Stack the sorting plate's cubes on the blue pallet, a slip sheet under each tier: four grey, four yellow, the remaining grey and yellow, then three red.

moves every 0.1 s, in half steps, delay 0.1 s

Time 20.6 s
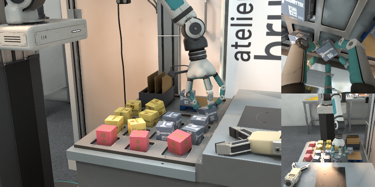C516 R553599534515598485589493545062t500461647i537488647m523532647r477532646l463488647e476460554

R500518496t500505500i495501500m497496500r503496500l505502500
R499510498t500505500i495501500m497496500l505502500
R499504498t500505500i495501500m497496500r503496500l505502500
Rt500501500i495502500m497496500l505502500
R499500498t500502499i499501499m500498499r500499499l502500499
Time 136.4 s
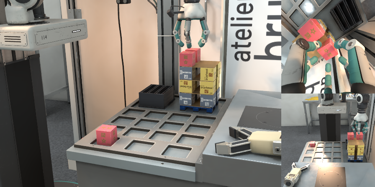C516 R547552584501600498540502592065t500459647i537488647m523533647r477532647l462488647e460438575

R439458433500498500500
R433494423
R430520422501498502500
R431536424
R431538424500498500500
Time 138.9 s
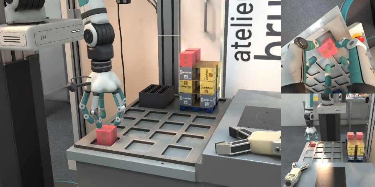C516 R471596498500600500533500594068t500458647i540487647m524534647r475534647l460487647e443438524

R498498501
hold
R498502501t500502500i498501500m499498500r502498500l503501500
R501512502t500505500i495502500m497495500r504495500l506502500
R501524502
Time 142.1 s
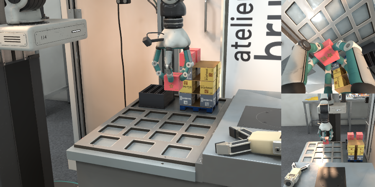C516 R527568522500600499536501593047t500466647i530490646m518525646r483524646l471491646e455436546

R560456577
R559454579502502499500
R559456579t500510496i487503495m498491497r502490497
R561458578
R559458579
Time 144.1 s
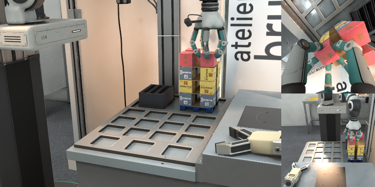C516 R560561563499600498537502593050t500464647i532490647m518526646r482526646l469490647e470449565

R496482498t500497500i503499500m503502500r498502500l498499500
R496464498t500493500i508497500m506507500r494508500l491497500
R494436497t500490500i510497500m508509500r492510500l488496500
R485414495t500489500i511496500m508511501r492511501l487496500
R465410483t500490500i511497500m507510501r492510501l488497500
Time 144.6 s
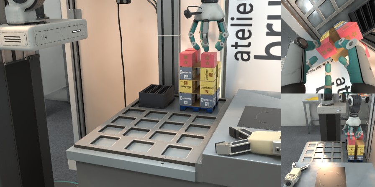C516 R559551562500600498537502593068t500455647i540487647m524533646r476533646l461487647e468446565

R440422472t500490500i511497500m507510500r493510500l489497500
R422440464t500489500i511496500m507510500r493510500l489497500
R412456458t500489500i512496500m507510500r493510500l489496500
R409466457t500492500i509497500m506508500r494508500l491497500
R414472459t500496500
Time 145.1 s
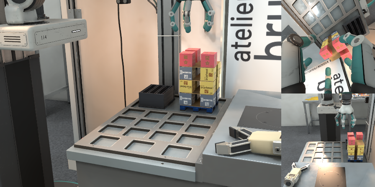C516 R541535554500600498537501593103t500439647i556482647m535548647r465548647l444482647e451430563

R434478469
R457486481
R479492491
hold
hold
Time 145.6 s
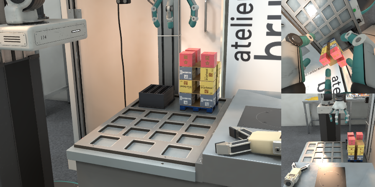C516 R529531548500600498537501593110t500437647i559481647m537551647r463551647l440481647e438423561

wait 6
R496498498
hold
hold
hold
hold
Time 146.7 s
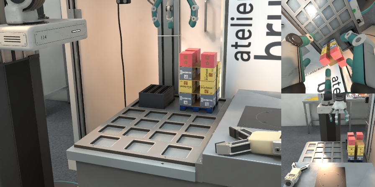C516 R529531548500600498537502593110t500437647i559481647m537551647r463551647l440481647e438423561

hold
hold
hold
hold
hold
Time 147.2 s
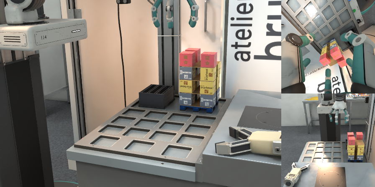C516 R529531548500600498537502593110t500437647i559481647m537551647r463551647l440481647e438423561

done
